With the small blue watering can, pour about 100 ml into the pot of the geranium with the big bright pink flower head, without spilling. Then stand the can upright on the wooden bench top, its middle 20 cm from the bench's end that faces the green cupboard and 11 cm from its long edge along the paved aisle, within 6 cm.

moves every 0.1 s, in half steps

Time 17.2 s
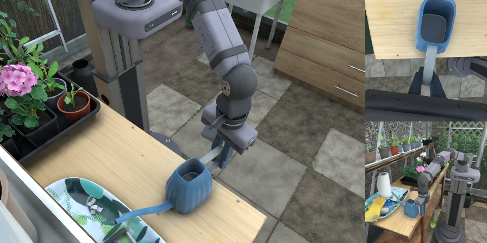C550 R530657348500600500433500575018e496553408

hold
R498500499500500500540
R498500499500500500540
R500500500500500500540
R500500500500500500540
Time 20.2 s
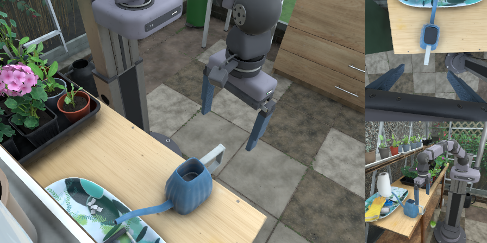C550 R530620348500600500433500574128e493539414

hold
hold
hold
hold
hold
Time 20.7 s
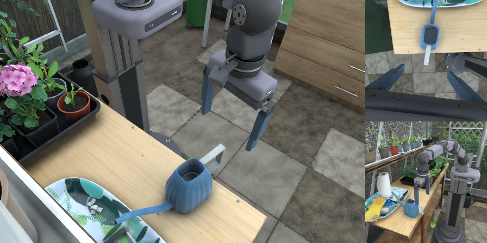C550 R530620348500600500433500574128e493539414

done
